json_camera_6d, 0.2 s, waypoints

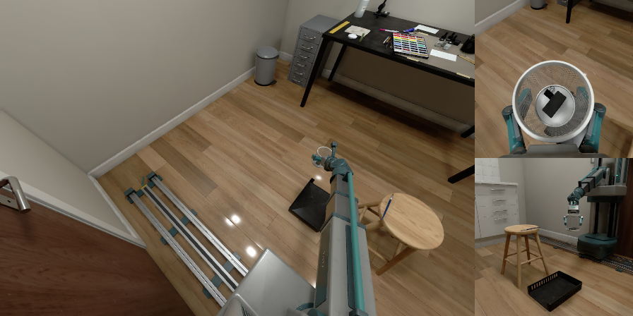R 478 -7 1066, 4 -24 97, 100 5 -3, 78. Base. Camera 1418, 0 -57 -82
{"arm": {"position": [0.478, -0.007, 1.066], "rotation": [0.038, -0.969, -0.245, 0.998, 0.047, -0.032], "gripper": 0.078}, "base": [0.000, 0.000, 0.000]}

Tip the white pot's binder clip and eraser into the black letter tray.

{"arm": {"position": [0.478, -0.007, 1.065], "rotation": [0.038, -0.969, -0.245, 0.998, 0.047, -0.030], "gripper": 0.070}, "base": [0.000, 0.020, 0.000]}
